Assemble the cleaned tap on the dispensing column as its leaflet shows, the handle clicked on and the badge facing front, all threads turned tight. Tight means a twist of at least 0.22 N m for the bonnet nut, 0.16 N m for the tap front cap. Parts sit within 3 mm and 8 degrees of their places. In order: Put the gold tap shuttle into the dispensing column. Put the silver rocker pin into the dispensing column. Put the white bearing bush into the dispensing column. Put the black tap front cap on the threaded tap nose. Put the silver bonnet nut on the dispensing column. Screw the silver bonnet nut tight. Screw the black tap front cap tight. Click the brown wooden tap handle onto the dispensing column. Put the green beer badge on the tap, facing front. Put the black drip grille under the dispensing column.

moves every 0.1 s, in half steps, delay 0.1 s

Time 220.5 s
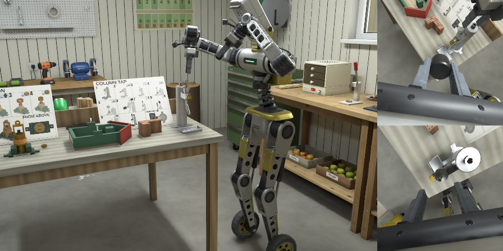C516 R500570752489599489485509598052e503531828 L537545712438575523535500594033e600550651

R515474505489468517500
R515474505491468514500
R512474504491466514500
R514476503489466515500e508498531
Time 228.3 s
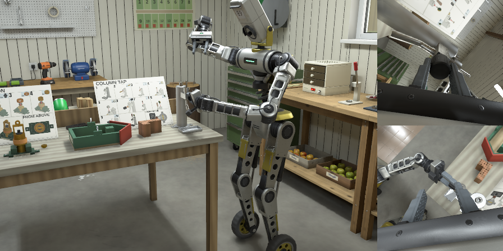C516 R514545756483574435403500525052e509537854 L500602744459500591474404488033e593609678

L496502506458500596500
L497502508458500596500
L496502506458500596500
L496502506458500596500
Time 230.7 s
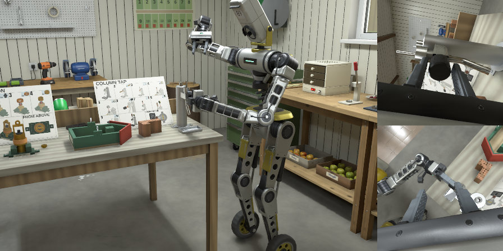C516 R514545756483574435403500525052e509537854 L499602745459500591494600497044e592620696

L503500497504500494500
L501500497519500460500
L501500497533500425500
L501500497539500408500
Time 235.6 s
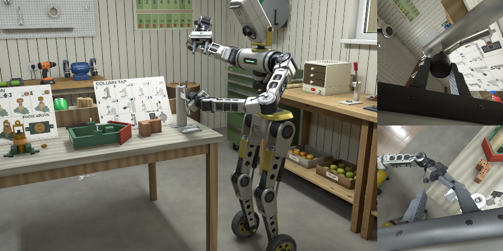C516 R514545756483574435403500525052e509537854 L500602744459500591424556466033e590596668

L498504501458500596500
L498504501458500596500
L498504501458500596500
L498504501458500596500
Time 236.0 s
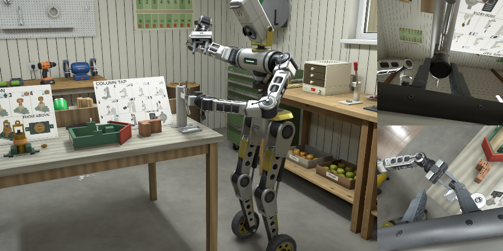C516 R514545756483574435403500525052e509537854 L500601744459500591410481460033e591602671

L496504500458500596500
L496504500458500596500
L496504500458500596500
L496504500458500596500
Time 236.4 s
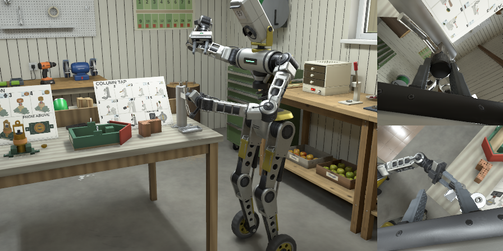C516 R515545756483574435403500525052e509537854 L501602744459500591448417477033e592607675

L496502500458500596500
L496502500458500596500e501524530
L496502500459500598500
L496500500459500598500
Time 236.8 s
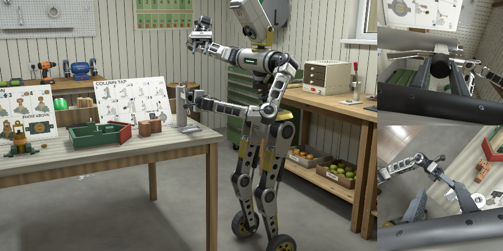C516 R514545756483574435403500525052e509537854 L501602744459500591516402508033e593611680

L496500500459500598500
L496500500459500598500
L496500500458500596500
L496498500460502595500
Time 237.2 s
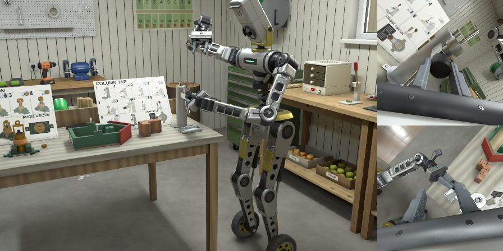C516 R514545756483574435403500525052e509537854 L501602744459501591575444534033e593615685

L496498501459502598500
L496498501459502598500
L498498501458502596500
L498498501458502596500
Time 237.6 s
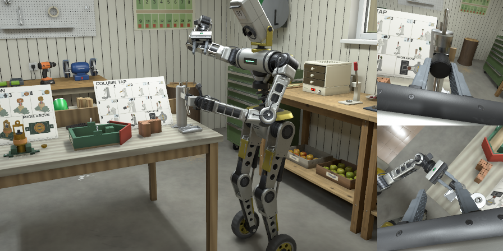C516 R514545756483574435403500525052e509537854 L500602744459500591589519541033e593617689

L498498501458502596500
L499498503458502596500
L499500503458502596500
L501500502458502596500
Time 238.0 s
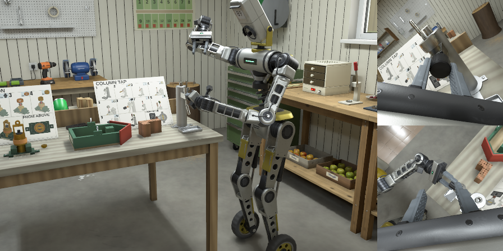C516 R514545756483574435403500525052e509537854 L500602744458500591551583523033e593619692

L501500502461502588500
L501500502476502554500
L501502502491502521500
hold
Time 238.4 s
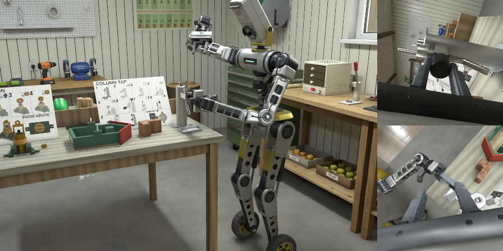C516 R514545756483574435403500525052e509537854 L500602744459500591495600498033e593619694

hold
L501502502501500497511
hold
L500500500500502500500
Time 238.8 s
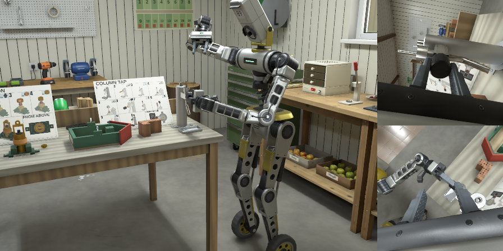C516 R514545756483574435403500525052e509537854 L500602744459500591494600497044e593620694

hold
L498498501504500494500
L500500500518500459500e501500502
L500500500534500422500
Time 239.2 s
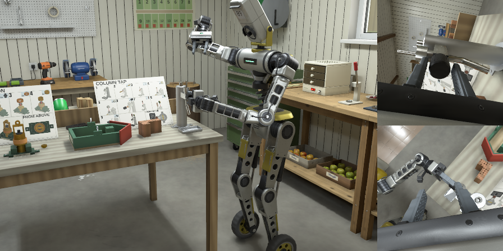C516 R514545756483574435403500525052e509537854 L500602744459500591495600498044e592619694

L500500500541500407500
L500500500544500403500
L499500498544500403500
L499500498544500403500
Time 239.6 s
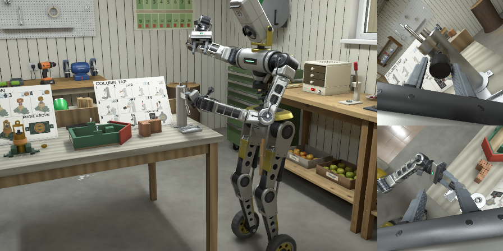C516 R514545756483574435403500525052e509537854 L500602744459500591556579525044e593618692

L500500500541500402500
L500500500543500402500
L500500500544500403500
L500500500544500403500
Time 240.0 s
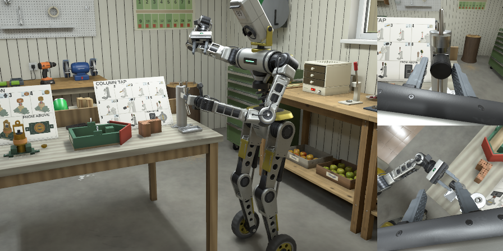C516 R514545756483574435403500525052e509537854 L500602744459500591591511541044e593616688

L500500500542500404500
L502500499542500404500e501492487
L502500499544500403500
L500500500543500402500
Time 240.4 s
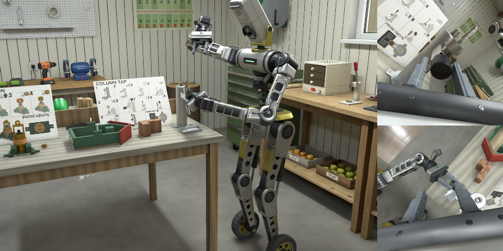C516 R514545756483574435403500525052e509537854 L500602744459500591570436531044e593614685

L499500498543500402500
L500500500544500403500
L500500500542500404500
L500500500542500404500
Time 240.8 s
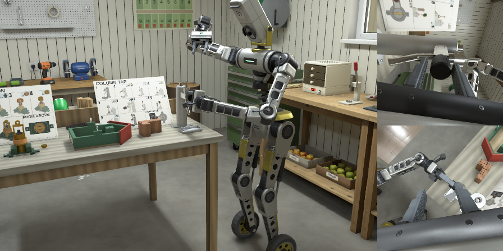C516 R514545756483574435403500525052e509537854 L500602744459499591507400502044e593611680

L500500500544500403500
L500500500544500403500
L500500500541500402500
L500500500542502404500
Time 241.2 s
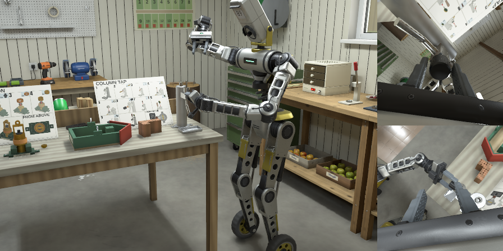C516 R514545756483574435403500525052e509537854 L500602744459499591439425472044e592607676

L500500500544500403500
L500500500544500403500
L500500500544500403500
L500500500544500403500
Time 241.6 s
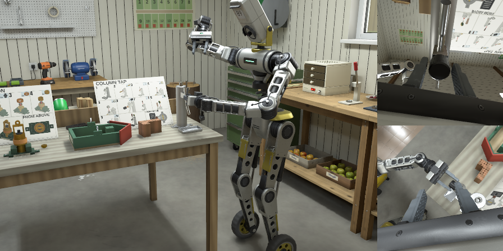C516 R514545756483574435403500525052e509537854 L500602744459500591409496459044e591602671

L500500500542502404500
L499500498542502404500e492476486
L500500500544500403500
L500500500544500403500
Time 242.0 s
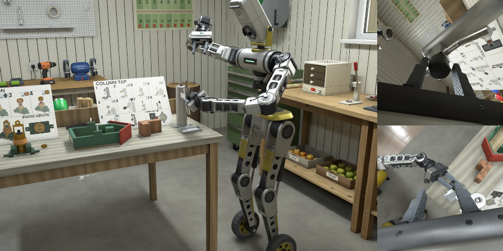C516 R514545756483574435403500525052e509537854 L500602744459500591434569471044e589596668

L500498500542500404500
L500500500540500409500e482446481
L500500500525500443500
L499500498
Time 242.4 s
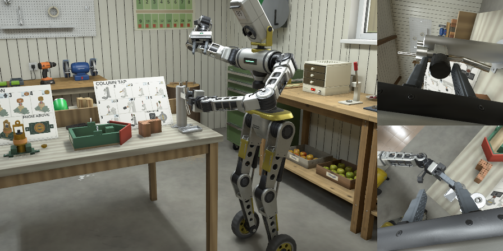C516 R514545756483574435403500525052e509537854 L500602744459500591498600500044e587588664

hold
hold
L500500500500502500460
L500500500500502500460
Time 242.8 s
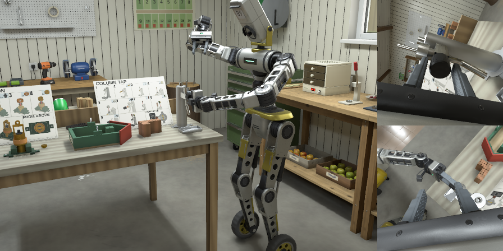C516 R514545756483574435403500525052e509537854 L500602744459500591506600503044e586586664

L500500500500500500460
L500502500500498500490
L500502500497500508490
L500502500482500541490e500500500
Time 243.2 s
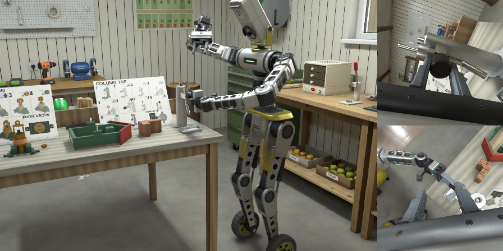C516 R514545756483574435403500525052e509537854 L500602744459500591507600503034e586586664

L500502500466500578500
L500502500459500593500
L500502500456500597500
L500502500457500598500
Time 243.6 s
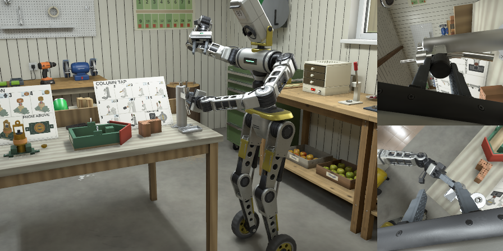C516 R514545756483574435403500525052e509537854 L500602744459500591460590482034e587588664

L500502500457500598500
L500504500457500598500
L498504501457500598500
L498504501457500598500
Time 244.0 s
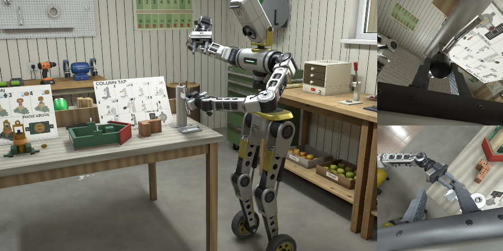C516 R514545756483574435403500525052e509537854 L500601744459500591413531461034e589594667

L498504501457500598500
L497504499457500598500
L497504499456500597500
L496504500456500597500
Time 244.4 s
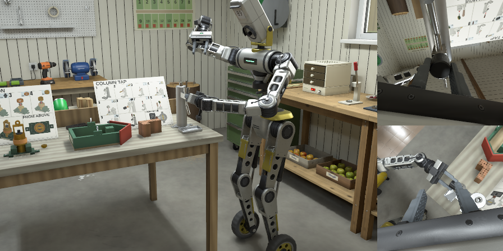C516 R514545756483574435403500525052e509537854 L500601744459500591420453464034e591600670

L496504500457500598500
L496504500457500598500
L496502500457498598500
L496502500457498598500
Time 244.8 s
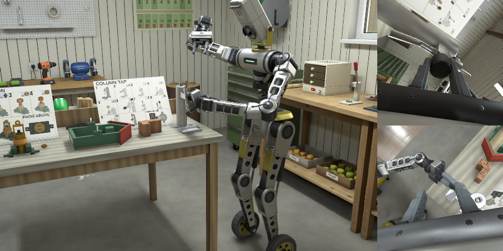C516 R514545756483574435403500525052e509537854 L501602744460500592475404488034e592606674

L496502500457498598500
L496502500457498598500
L496500500457498598500
L496500500457500598500
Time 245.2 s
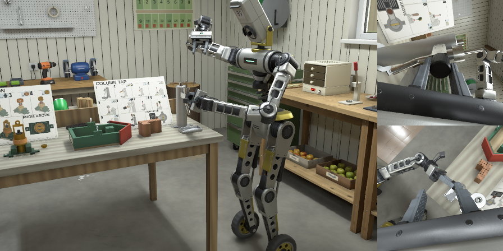C516 R514545756483574435403500525052e509537854 L500602744459500591545413520034e593610679

L496500500457500598500
L496500500459500600500
L496498500459500600500
L497498499457500598500
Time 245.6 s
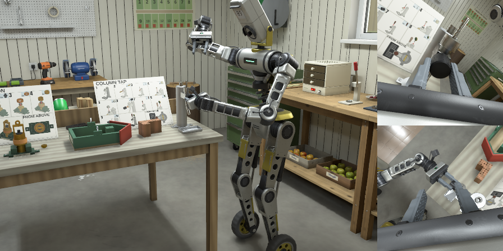C516 R514545756483574435403500525052e509537854 L500602744459500591588476540034e593614683

L498498501457500598500
L498498501457500598500
L498498501457500598500
L498500501457502598500
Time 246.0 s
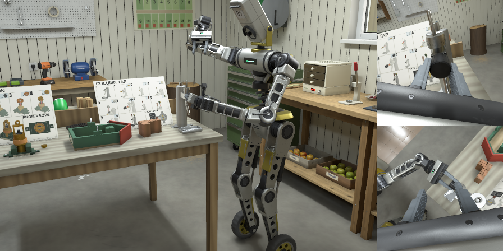C516 R514545756483574435403500525052e509537854 L500602744459500591577553535034e593616688

L498500501459502598500e496512527
L501500502458500596500
L501500502460500591500e499510524
L501500502475500557500
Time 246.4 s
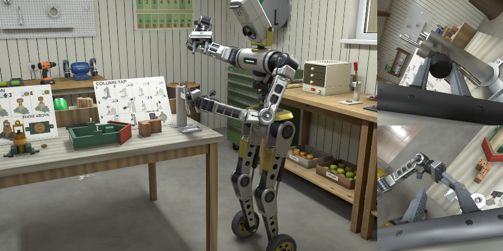C516 R514545756483574435403500525052e509537854 L500602744459500591519598509034e593618692

L501502502491500521500
hold
hold
L500502500502500499511
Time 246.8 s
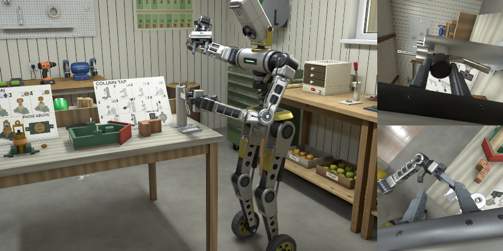C516 R514545756483574435403500525052e509537854 L500602744459500591493600497034e592619694

hold
hold
hold
L500500500503500492500
